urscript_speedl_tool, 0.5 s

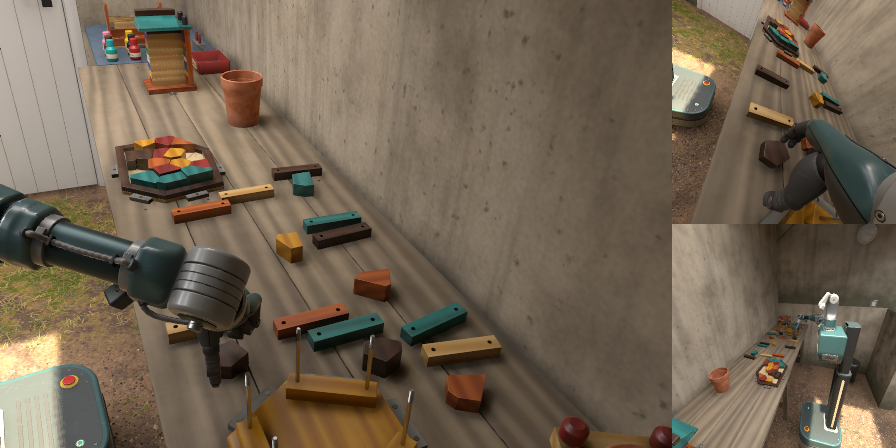R -132 560 557, 0 100 0, -3 0 100, 75, tips 15 1 124, 24 92 125, 6 92 125, -10 40 66, -22 39 59. Base. Camera 625, 3 52 85, 100 -5 0

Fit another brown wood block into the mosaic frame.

speedl(in_tool([-0.010, 0.054, 0.001, 0.00, -0.01, -0.08]), a=5)
rq_move(55)
set_thumb([0.000, 0.000, 0.000])
set_index([0.000, 0.000, 0.000])
set_middle([0.000, 0.000, 0.000])
set_ring([0.000, 0.000, 0.000])
set_little([0.000, 0.000, 0.000])
set_base([0.000, -0.001, 0.000])
